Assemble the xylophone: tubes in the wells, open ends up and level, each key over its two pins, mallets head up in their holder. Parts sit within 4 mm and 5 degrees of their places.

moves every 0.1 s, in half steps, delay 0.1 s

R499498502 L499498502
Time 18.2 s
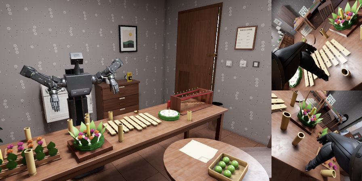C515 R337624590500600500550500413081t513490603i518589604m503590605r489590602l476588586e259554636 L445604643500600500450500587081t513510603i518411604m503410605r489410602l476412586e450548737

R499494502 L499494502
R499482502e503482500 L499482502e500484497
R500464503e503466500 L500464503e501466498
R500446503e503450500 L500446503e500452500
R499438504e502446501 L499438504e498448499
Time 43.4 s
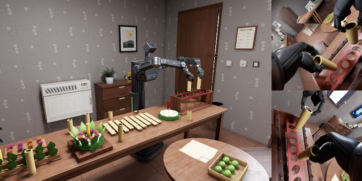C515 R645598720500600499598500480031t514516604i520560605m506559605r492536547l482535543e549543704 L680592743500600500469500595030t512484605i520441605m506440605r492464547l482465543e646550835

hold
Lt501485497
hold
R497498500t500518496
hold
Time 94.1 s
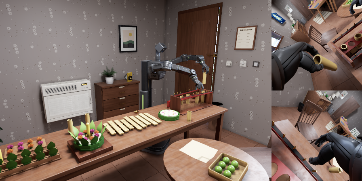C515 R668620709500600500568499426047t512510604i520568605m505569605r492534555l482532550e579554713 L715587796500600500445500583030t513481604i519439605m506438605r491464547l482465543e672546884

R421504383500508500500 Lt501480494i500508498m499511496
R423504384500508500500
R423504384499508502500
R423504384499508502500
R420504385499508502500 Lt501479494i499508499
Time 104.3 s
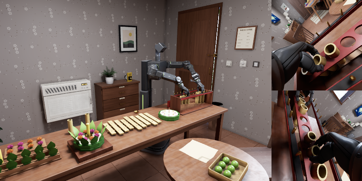C515 R634637716500600499598500481034t513514605i520561605m506562605r491536547l482535543e542567706 L689637754500600500444500583033t513483604i520438605m505436605r491464547l482465543e670567844

Rt500497500m500505500r500499504l500500502 Lr500500503
Rr500499503l500499503 Lt500504500m500498500r500501504l500501503
Rr500499506l501498505 Ll501502505
R498494503 L499494502m500501500r500502504
R499474502l500500502 L499474502r500501504l500500503
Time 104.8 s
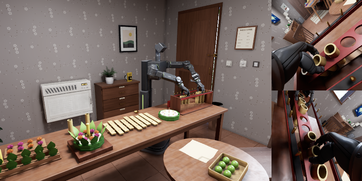C515 R634637716500600499598500481043t512511605i520566605m506567605r492534551l482534546e542567706 L689637754500600500444500583043t513488604i520433605m505432605r491465551l482466545e670566844

R498448499t500501500r500500502l500500501 L498448506r500501503l500500501
R496418488500502500500l500500501 L491422520l500500501
R494404471500506500500t500499500i500503500m500502500 L482410539t500502500i500498500m500498500r500500501l500500501
R488418440500512500500t500498500 L467422567500502500500r500500501e514438566
R485444411500516500500l500500501 L457444592l500500501
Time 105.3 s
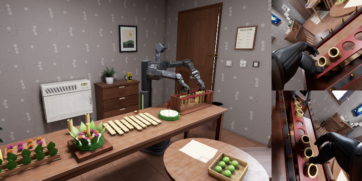C515 R634626714500600499598500480043t512511605i520567605m506568605r492534555l482533549e538565706 L688626756500600500444500583044t513489604i520433605m505432605r492466555l482467549e671560848

R482472390500520500500 L448464608
R482488380500522500500 L445478613502502501500
R480496376500522500500e503498500 L447496610
R480498376498522499500e511494498 L450516602
R479498377497522500500e520492497 L465538573
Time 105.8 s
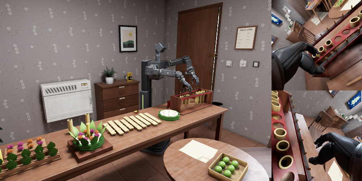C515 R631619690500600500594500466047t512510605i520569605m506569605r492534555l482533550e535565707 L678618777501600500445501584047t512490604i520431605m505431605r492466555l482467550e674551869

R479500377497522500500e525494496 L479550544
R480500376497522500500 L492540519
R481500374498524499500
R480500376498524499500
R480498383498522499500
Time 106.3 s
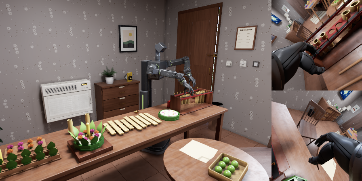C515 R627619663500600501587500451047t512510605i520569605m506569605r492534555l482533550e539564706 L673625786501600500445500584047t512490604i520431605m505431605r492466555l482467550e675554876

R483498402497518500500
R487498425497514500500
R492500455
hold
hold
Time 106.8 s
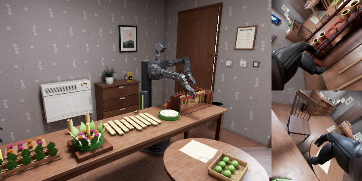C515 R624619642501600501580500440047t512510605i520569605m506569605r492534555l482533550e550565706 L673625786500600501445500584047t512490604i520431605m505431605r492466555l482467550e675554876

hold
hold
B499499500
B497495500
B495490500
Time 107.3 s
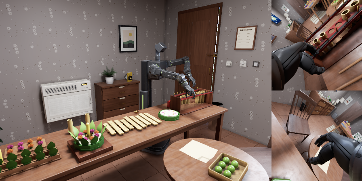C515 R624619641500600500580500440047t512510605i520569605m506569605r492534555l482533550e550565705 L673625786500600500445500584047t512490604i520431605m505431605r492466555l482467550e675554876

L494498501500502500500 B491484500
B488478500
B485472500
B483467500
B480463500
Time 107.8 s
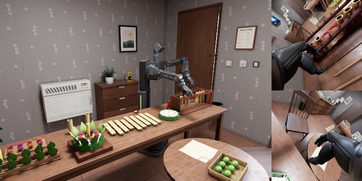C515 R615619636500600500580500440047t512510605i520569605m506569605r492534555l482533550e541565700 L664625781500600500446500584047t512490604i520431605m505431605r492466555l482467550e666554870

B477458500
B475454500
B473450500
B471446500
B469443500
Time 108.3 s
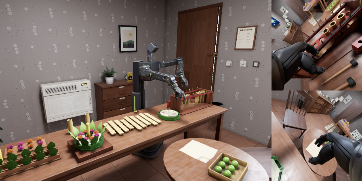C515 R596619623500600500580500440047t512510605i520569605m506569605r492534555l482533550e520565685 L645625768500600500446500584047t512490604i520431605m505431605r492466555l482467550e644554856

B468440500
B466438500
B465436500
B465435500
B465434500
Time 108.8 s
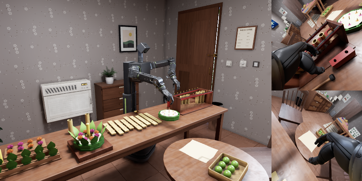C515 R563619601500600500580500440047t512510605i520569605m506569605r492534555l482533550e489565665 L612625746500600501446500584047t512490604i520431605m505431605r492466555l482467550e614554836

B464434500
B464434500
B464435500
B465436500
B466437500
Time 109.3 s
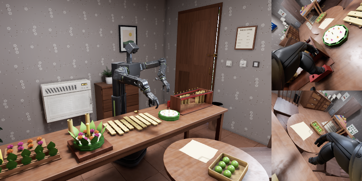C515 R529619579500600500580500440047t512510605i520569605m506569605r492534555l482533550e456565644 L578625724500600501446500584047t512490604i520431605m505431605r492466555l482467550e580554814

B467439500
B468442500
B470445500
B472448500
B474452500
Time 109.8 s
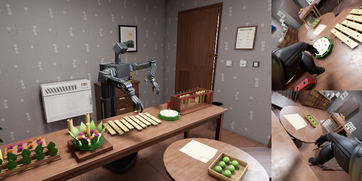C515 R499619559500600500580500440047t512510605i520569605m506569605r492534555l482533550e426565624 L548625705500600501446500584047t512490604i520431605m505431605r492466555l482467550e550554794

B477456500
B479460500
B481465500
B484471500
B487476500
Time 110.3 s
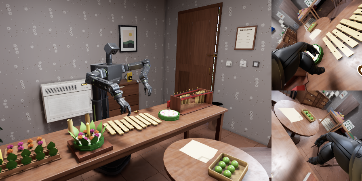C515 R478619545500600500580500440047t512510605i520569605m506569605r492534555l482533550e405565610 L527625690500600501446500584047t512490604i520431605m505431605r492466555l482467550e529554780

B490481500
B492486500
B496492500
B498497500
B498496500
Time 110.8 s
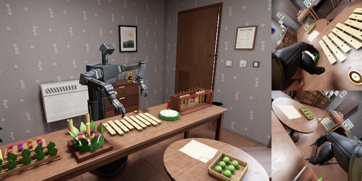C515 R469619539500600500580500440047t512510605i520569605m506569605r492534555l482533550e396565604 L518625685500600501446500584047t512490604i520431605m505431605r492466555l482467550e520554774

B495491500
B492485500
B489479500
B486474500
B483469500
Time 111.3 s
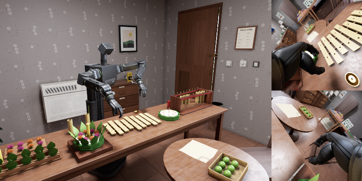C515 R464619536500600500580500440047t512510605i520569605m506569605r492534555l482533550e390565600 L513625681500600500446500584047t512490604i520431605m505431605r492466555l482467550e514554770

B480464500
B478459500
B475455500
B473451500
B471447500
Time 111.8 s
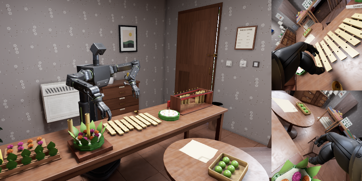C515 R445619524500600500580500440047t512510605i520569605m506569605r492534555l482533550e371565588 L494625669500600500446500584047t512490604i520431605m505431605r492466555l482467550e495554758

B470443500
B468441500
B467439500
B466437500
B465435500
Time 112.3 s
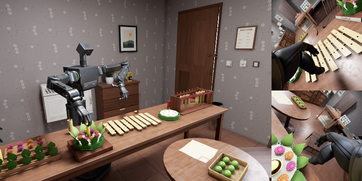C515 R416619505500600500580500440047t512510605i520569605m506569605r492534555l482533550e343565569 L465625650500600501446500584047t512490604i520431605m505431605r492466555l482467550e467554739

B465434500
B464433500
B464433500
B464434500
B465436500
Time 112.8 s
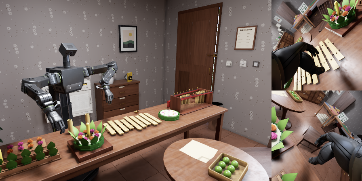C515 R383619483500600500580500440047t512510605i520569605m506569605r492534555l482533550e309565547 L432625628500600501446500584047t512490604i520431605m505431605r492466555l482467550e434554717

B466437500
B467439500
B468441500
B469443499
B471446500
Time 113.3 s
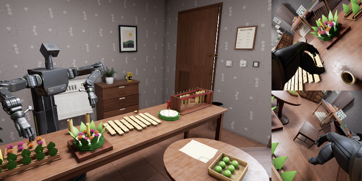C515 R351619462500600500580500440047t512510605i520569605m506569605r492534555l482533550e278565526 L400625607500600501446500584047t512490604i520431605m505431605r492466555l482467550e402554697

B474451500
B476455500
B478459500
B480463500
B483469500
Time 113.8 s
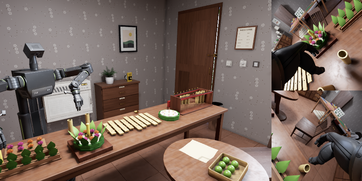C515 R327619446500600500580500440047t512510605i520569605m506569605r492534555l482533550e254565510 L376625591500600501446500584047t512490604i520431605m505431605r492466555l482467550e378554681

B486474500
B489479500
B491484500
B494490500
hold
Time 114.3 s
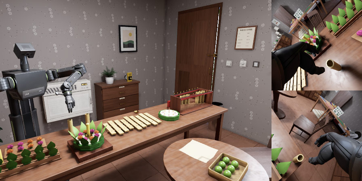C515 R314619438500600500580500440047t512510605i520569605m506569605r492534555l482533550e241565502 L363625583500600501446500584047t512490604i520431605m505431605r492466555l482467550e365554672

hold
hold
hold
hold
hold
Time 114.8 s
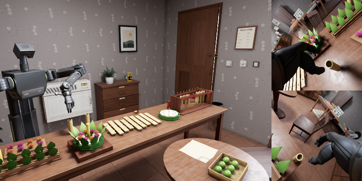C515 R314619437500600500580500440047t512510605i520569605m506569605r492534555l482533550e240565501 L363626583500600500446500584047t512490604i520431605m505431605r492466555l482467550e364554672

hold
hold
hold
R500520503 L502530501500498500500
R502548501 L504558501
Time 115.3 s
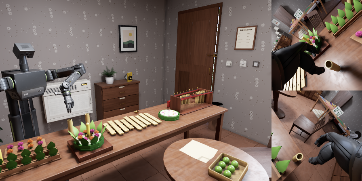C515 R313619437500600500580500440047t512510605i520569605m506569605r492534555l482533550e240565501 L362625582500600501446500584047t512490604i520431605m505431605r492466555l482467550e364554672

R504582501 L504578501499496502500
R510602500 L502576501
R512612501500498500500 L500552503
R507612500 L499524504498500499500
R503594502
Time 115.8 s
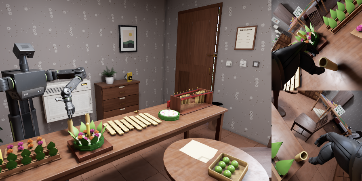C515 R315636436500600500580500440047t512510605i520569605m506569605r492534555l482533550e245573502 L363639582499600500444499583047t512490604i520431605m505431605r492466555l482467550e366564669

R499572504
R499542504 L499498502
hold
hold
hold
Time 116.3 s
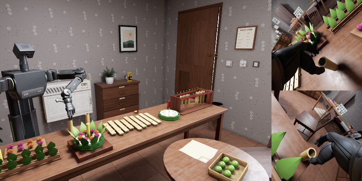C515 R315651436500600500581500441047t512510605i520569605m506569605r492534555l482533550e251582503 L363640582500600500444500583047t512490604i520431605m505431605r492466555l482467550e366565669

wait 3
R498494503
hold
hold
R498496506
hold
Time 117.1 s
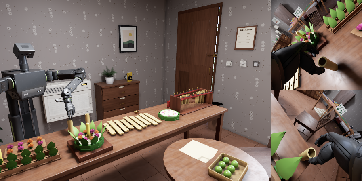C515 R315651436500600500581500441047t512510605i520569605m506569605r492534555l482533550e251582503 L363640582500600500444500583047t512490604i520431605m505431605r492466555l482467550e366565669

hold
R498510503499500502500 L496512502e500502490
R496522502 L496524502
R498536503 L497536500
R498536503 L499536502
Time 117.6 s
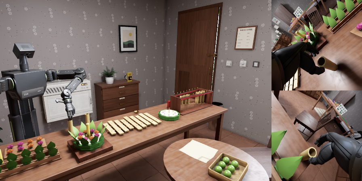C515 R315653436500600500581500441047t512510605i520569605m506569605r492534555l482533550e252583503 L363642582500600500444500583047t512490604i520431605m505431605r492466555l482467550e366565669

R499526504 L499526502
R498512503 L498512503
hold
Rt500503500i500497500m500497500 Lt500496500i500503500m500502500
Rt500509500i500491500m500491500 Lt500494500i500508500m500508500
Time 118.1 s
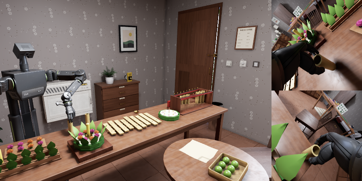C515 R315658436500600500581500441047t512510605i520569605m506569605r492534555l482533550e255587505 L363647582500600500444500583047t512490604i520431605m505431605r492466555l482467550e366569668

Rt500504500i499498500m500498500 Li500505500m500510500
R499496504t501517497i499492499m499492498r500500499l501500499 Lt500496500i500505500m500505500
Rt500502500i500497500m500496500r500500501l501500500 Lt500496500i500504500m500504500
Ri500496500m500498500 Lt500494499m500503499
Rt501512497i499494499m500493498r500500499l500500499 Lt501481496i499509498m500509497r500500498l501500498
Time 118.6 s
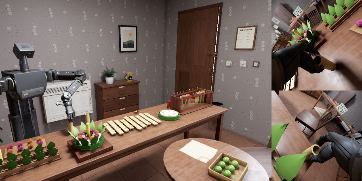C515 R315658436500600500581500441032t513518604i520563605m505563605r492534555l482533550e255587505 L363647582500600500444500583034t513485604i520438605m505438605r492466555l482467550e366569668

Rt503529490i498489497m499488495r500500497l500500498 Lt503471491i498513496m499514495
R499492504t504538483i498484495m499483493 L500494503t503473492r500500497
R499468504t503534486m500484494r500500498l500500498 L505474506t503473491i498514496m499515495l501500498
R499438504i499483496m500482494r500500498l500500498e479456488 L514448512t502474492r500500498
R498400506t502530488i499484496m500483494r500500498e465432483 L541430529t502475493i499513497m501513496r500500498l500500498
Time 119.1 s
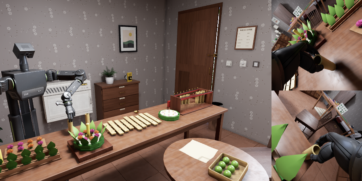C515 R315657436499600500581500441029t513520604i519561605m505562605r492534553l482533548e254586504 L363646582500600500444500583030t513483604i520440605m504440605r492466553l482467548e366568668

R498376506t502527490i499486497m500485495r500500498l501500498e463424486 L570424547t501477493i499512497m501512496r500500498l500500498
R501362516t501523493i498489498m500488497r500500498e459422488 L592424557t501479495i499510498m501511497r500500498
R510362527500498500500t501518495i498492498m500490497r500500498l500501498 L598424562t501480495m500511497r500500498l500500498
R523376551500496500500t500515497i498493499m500491498r500500498 L601424562500502500500t501481495m500510497r500500498
R534394573500492500500t500513497i499494499m500492498r500501498l500500498 L600424563t501483496i498508498m500509497r500499498l500499499
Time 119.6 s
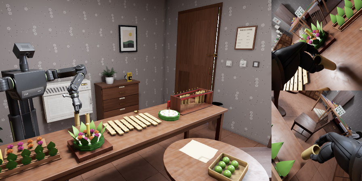C515 R316632438500600499581500441030t513520604i520561605m505563605r492534550l483533545e245570501 L378630591500600500445500583030t513483604i521440605m505440605r492466550l482467545e364557681

R547420597500490500500t500512497i499495499l500501498 L601422562t501485496l500499499e483468549
R557446614500490500500t500513497 L598422562t500485497i498507499m500508498r500499499
R562468624500490500500t501516496i499493498m500491497r500501499e500474503 L598424562r500499499l500499499
R564480628500488500500t501520494i499491498m500489496e513478502 L598424562t501481496i499509498m500510497
R565484629503488500500t501522493i499490498m500488496e522478503 L600426563t501480495
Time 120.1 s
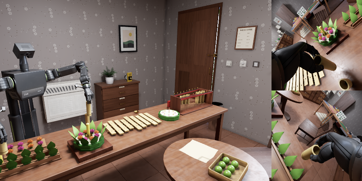C515 R326615458500600499584500446030t513519604i520561605m505562605r492535548l482535543e239562502 L400613604500600500445500584031t512484604i520440605m505440605r492465548l482466543e360551692

R564488628503488500500t502524493i499489498m500487496r499501499e532480503 L598424562501502498500t501481496r499499499
R564488628503488500500 L598424562t501482496i499508498
R564488628500488500500 L595426560
R564488628500488500500t501522493 L581436552t502483496m500509497
R562488627502488501500t501520494i498491498m500489497e565478512 L562450541i499507498
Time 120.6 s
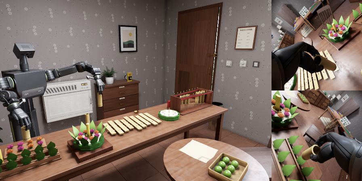C515 R340613486500600499589500454029t513519604i520561605m505562605r491536547l482535543e245557503 L422597618499600500446500584031t512484604i520441605m505440605r491464547l482465543e360551693

R562488624503490500500t501519495e572476516 L534470524t502484496
R562486624501490498500t501518495i499492498m500490497e574474520 L515486510
R562486627501488498500e580478525 Lt501482496i498508498
R562486627500488500500t501517495e584480530 L497498500t501479495i498509498m499510496
R562488624500488500500e589484536 Lt501478494i498510498m499511496
